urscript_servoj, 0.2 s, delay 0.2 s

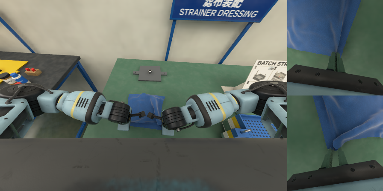R joints 93 33 -109 130 -130 82 20, 330 -114 30, 20 -2 -98, 97 -9 21, 18. L joints 91 30 -104 125 51 -82 6, 351 87 29, 21 -2 -98, -97 8 -21, 2. Torso joints 461. Base. Head 0 54. Camera 152 0 568, 58 0 -81, 0 -100 0
servoj([1.6301, 0.5713, -1.8947, 2.2688, -2.2690, 1.4398, 0.3416]) # right
rq_move(213) # right
servoj([1.5811, 0.5237, -1.8120, 2.1744, 0.8856, -1.4261, 0.1003]) # left
rq_move(250) # left
set_torso([0.461])
set_base([0.000, 0.000, 0.0000])
set_head([-0.0015, 0.9505])

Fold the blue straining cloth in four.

servoj([1.6704, 0.6898, -1.8879, 2.3346, -2.2162, 1.3612, 0.2860]) # right
servoj([1.5811, 0.5229, -1.8121, 2.1741, 0.8857, -1.4265, 0.1003]) # left
rq_move(249) # left
set_head([-0.0029, 0.9500])
